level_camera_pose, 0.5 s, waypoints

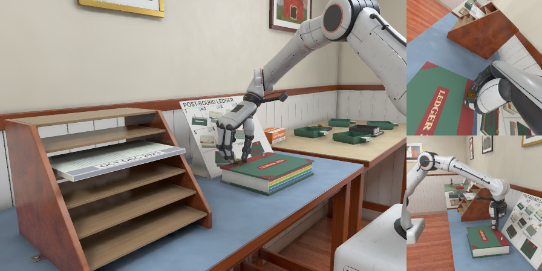R 110 272 1059, 0 100 1, -86 0 -51, 21, tips 28 43 177, 28 90 178, 3 80 178, -14 59 88, -31 58 80. Base. Camera 351, 0 18 98, 100 2 0
R527568515500600501414500449021t500500500i500500500m500500500r500500500l500500500 B500500500

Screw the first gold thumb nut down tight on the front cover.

R527568515500600501414500449024t482500500i515491500m512512500
